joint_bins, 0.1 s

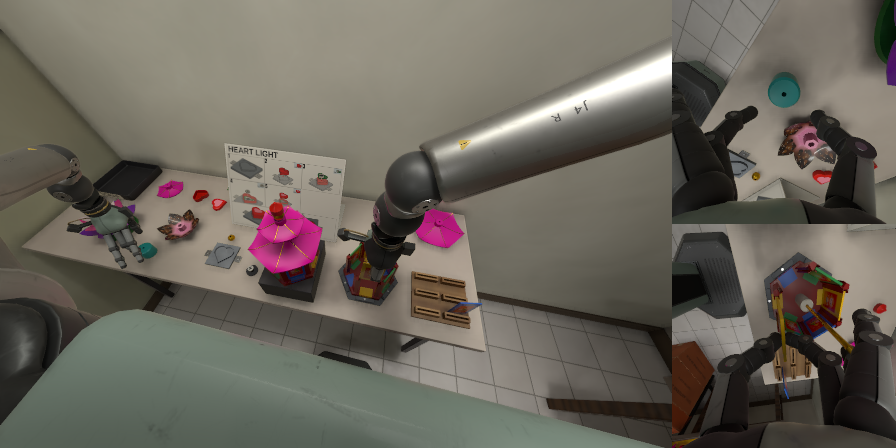R joints 122 9 -121 127 -53 6 -158, 387 -20 995, 10 2 -100, 100 2 10, 0, tips 0 -10 144, 23 81 144, 0 6 146, -23 78 145. L joints 91 76 -124 49 -65 22 -75, 371 753 866, -2 -2 -100, 79 61 -3, 62, tips 0 41 145, 23 -103 129, 0 -39 147, -23 -103 129. Torso joints 780. Base. Head 13 53. Camera 126 20 1498, 58 13 -81, 22 -98 0

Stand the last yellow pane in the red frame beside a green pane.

127 127 127 128 128 126 128 0 128 128 128 128 128 128 128 128 128 128 128 128 128 128 128 128 128 128 128 125 128 128 128 128 128 128 128 128 128 128 128 128 128 128 128 128 128 128
